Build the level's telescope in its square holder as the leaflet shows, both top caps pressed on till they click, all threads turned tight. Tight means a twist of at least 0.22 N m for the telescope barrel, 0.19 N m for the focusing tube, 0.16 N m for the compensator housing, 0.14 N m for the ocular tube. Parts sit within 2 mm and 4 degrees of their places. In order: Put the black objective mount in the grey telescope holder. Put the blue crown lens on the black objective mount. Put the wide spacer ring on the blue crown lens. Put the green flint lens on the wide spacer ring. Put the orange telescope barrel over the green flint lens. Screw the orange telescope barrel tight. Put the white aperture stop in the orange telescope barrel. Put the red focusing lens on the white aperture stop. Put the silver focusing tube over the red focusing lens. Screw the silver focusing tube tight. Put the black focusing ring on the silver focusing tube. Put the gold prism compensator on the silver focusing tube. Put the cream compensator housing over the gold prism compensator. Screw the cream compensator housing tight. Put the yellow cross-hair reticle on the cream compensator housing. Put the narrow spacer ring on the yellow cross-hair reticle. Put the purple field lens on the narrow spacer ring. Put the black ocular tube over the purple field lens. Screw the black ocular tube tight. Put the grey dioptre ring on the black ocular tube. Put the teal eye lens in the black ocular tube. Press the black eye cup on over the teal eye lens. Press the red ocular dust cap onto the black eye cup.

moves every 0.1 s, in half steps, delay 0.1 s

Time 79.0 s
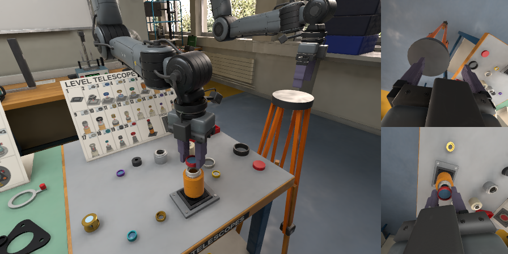C528 R498576346500600500416500554034e440512413 L595552419500600500433500426094e538508488

R500522500
R502516498
R500512500
R500508500
hold
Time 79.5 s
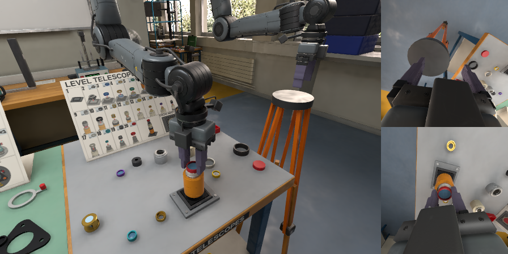C528 R498582346499600500416499554035e439512412 L595552419500600500433500426094e538508488

R500502500
hold
hold
R500502500500500500511
hold
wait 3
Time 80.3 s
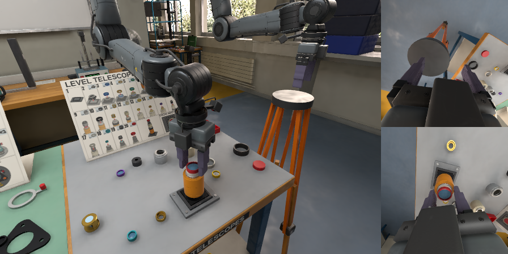C528 R498582346500600500416500554045e439512412 L595552419500600500433500426094e538508488

hold
R500490500
R500476500
R495462508500494500504
R487450519500486500500
R474462538500476500508
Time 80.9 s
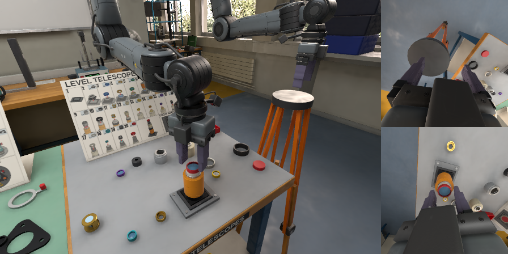C528 R497575347500600500414500551045e439512416 L595552419500600500433500426094e538508488

R460488560500470500500
R449516575502466500507
R447534579502464500500
R447544577500464500503
R447548575500464500500e415478517
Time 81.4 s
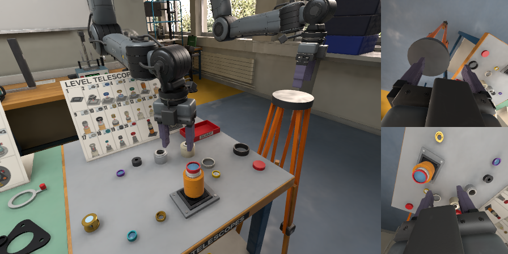C528 R486577364500600500403500523062e423508431 L595552419500600500433500426094e538508488

R449548575500464500500e410476498
R451548573500464500500e407472486
R456546567502468498500e417470477
R463540554502474498500e436472472
R476530539500482500500e457480475
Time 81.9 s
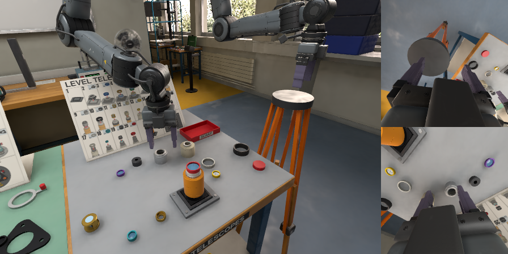C528 R473589383500600500400500493062e403502427 L595552419500600500433500426094e538508488

R484522525500490500500e477490485
R491514511e491496491
hold
R502500500
hold
